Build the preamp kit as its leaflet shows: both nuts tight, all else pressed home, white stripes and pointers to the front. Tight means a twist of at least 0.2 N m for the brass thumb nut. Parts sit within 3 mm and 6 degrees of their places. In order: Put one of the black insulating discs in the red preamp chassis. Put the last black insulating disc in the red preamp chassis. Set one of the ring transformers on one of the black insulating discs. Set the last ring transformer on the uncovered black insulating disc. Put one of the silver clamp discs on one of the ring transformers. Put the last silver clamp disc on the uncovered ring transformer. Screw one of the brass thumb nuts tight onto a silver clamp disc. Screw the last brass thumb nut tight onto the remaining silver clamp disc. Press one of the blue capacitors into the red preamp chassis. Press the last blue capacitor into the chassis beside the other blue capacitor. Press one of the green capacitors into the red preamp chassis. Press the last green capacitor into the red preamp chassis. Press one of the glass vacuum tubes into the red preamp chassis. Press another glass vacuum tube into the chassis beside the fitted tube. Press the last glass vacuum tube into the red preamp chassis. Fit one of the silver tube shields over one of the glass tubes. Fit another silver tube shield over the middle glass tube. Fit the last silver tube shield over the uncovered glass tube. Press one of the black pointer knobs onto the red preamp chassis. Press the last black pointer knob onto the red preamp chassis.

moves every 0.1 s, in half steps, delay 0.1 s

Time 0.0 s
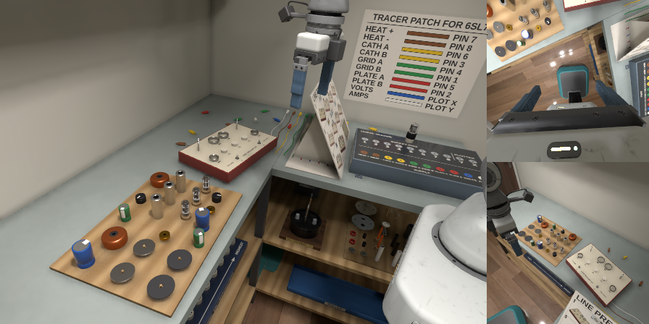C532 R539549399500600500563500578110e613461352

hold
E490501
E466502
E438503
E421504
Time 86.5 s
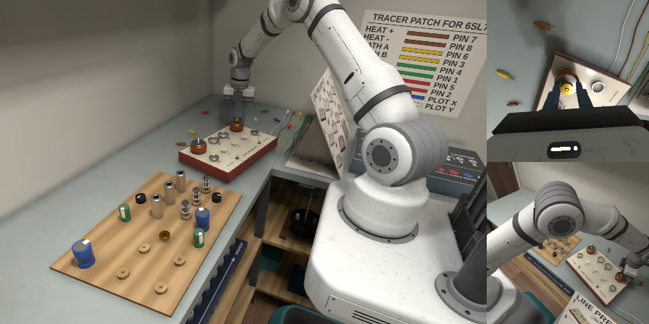C532 R502612513500600500600500499031e539505442

R500500500500390500500
R500498500500390500500
R500498500500390500500
R500500500500390500500
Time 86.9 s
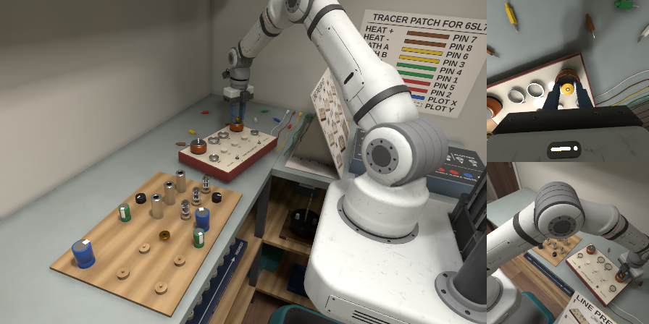C532 R502612513500600500568500573031e539505442

R500500500500388500500
R500500500500388500500
R500500500500390500500
R499500501499390501500
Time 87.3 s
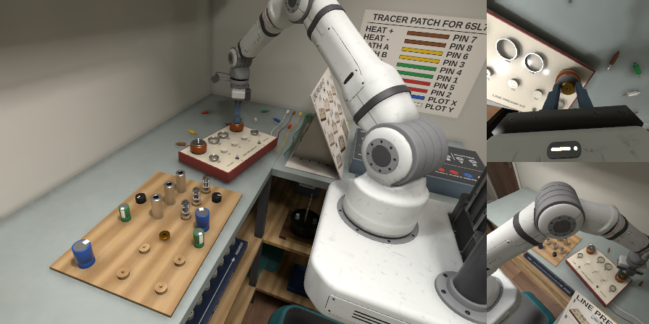C532 R502612513500600500491500600031e539505442

R499500501499390501500
R500500500501390501500
R501500499501388501500
R500498500500388500500
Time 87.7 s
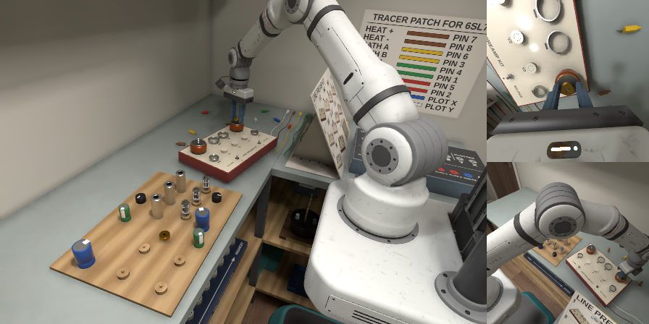C532 R502612513500600500421500561031e539505442

R499500501500396500500
R499500499500428500500
R500500500500462500500
R500498500500484500500
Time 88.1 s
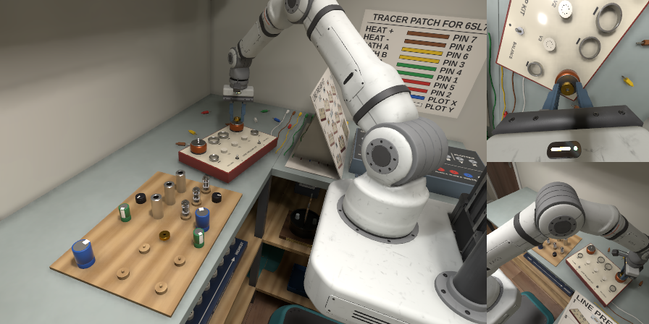C532 R502612513500600500400500494031e539505442

hold
hold
R500500500500500500486
hold
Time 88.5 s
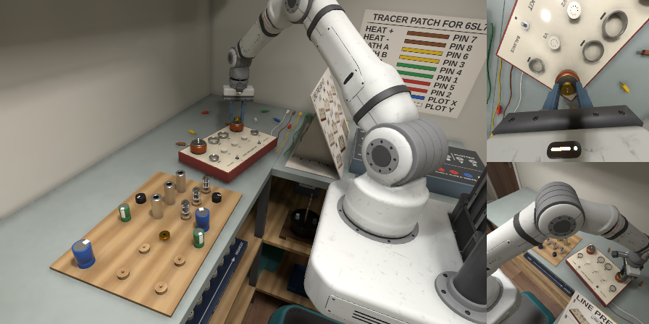C532 R502612513500600500401500486031e539505442

hold
hold
R500500500500508500500
R500500500500548500500
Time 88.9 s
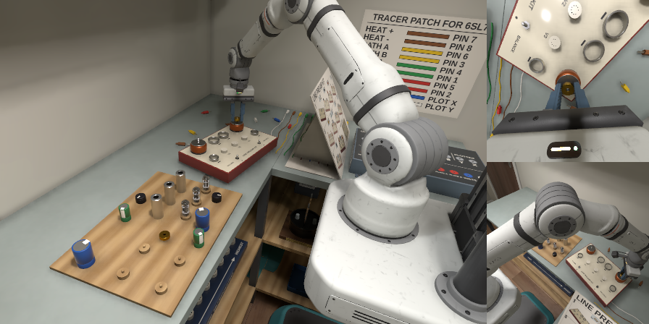C532 R502612513500600500401500487024e539505442

R500500500500588500490
R500500500500606500500
R500500500500610500500
R500500500500612500500
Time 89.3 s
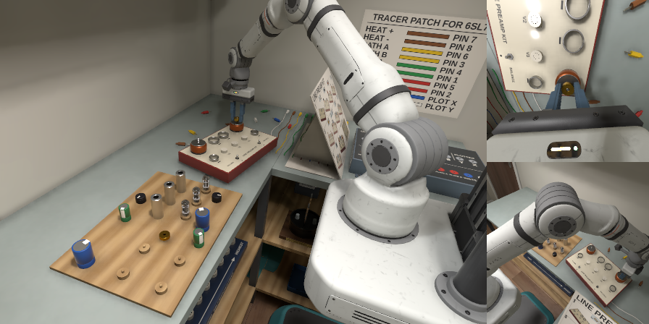C532 R502612513500600500413500549024e539505443

R500500500500612500500
R500500500500610500500
R500500500501610499500
R500500500501610499500
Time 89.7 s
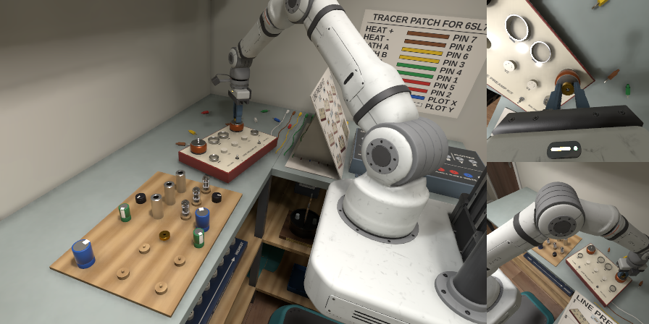C532 R502612513500600500478500597023e539505442

R500500500500612500500
R500500500500612500500
R500500500500610500500
R500500500500610500500
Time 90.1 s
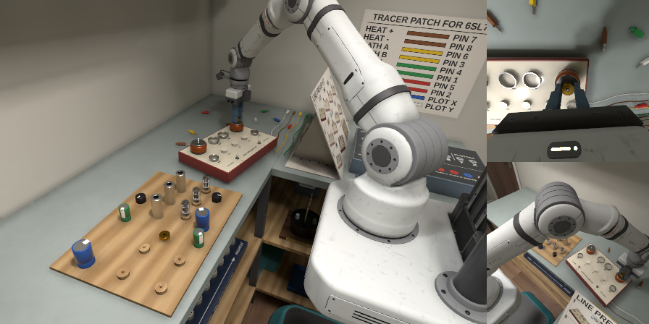C532 R502612513500600500557500582023e539505442

R500500500500612500500
R500500500500612500500
R500500500500610500500
R500500500500610500500
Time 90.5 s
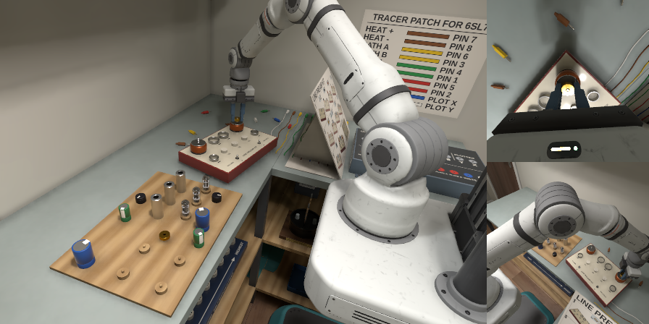C532 R502612513500600500599500513023e539505442

R500500500500610500500
R500500500500612500500
R500500500500612500500
R500500500500610500500
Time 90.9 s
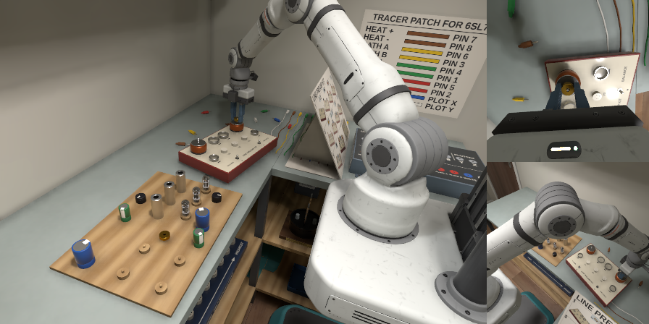C532 R502612513500600500576500435023e539505442

R500500500499610499500
R500500500499612499500
R500500500500612500500
R500500500500610500500
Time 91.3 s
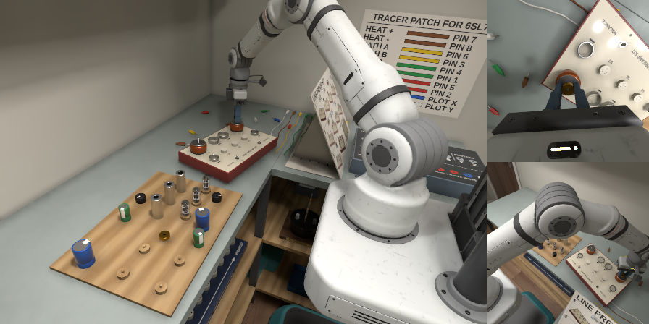C532 R502612513500600500503500400023e539505443

R500500500500604500500
R500500500500574500500
R500500500500538500500
R500500500500516500500
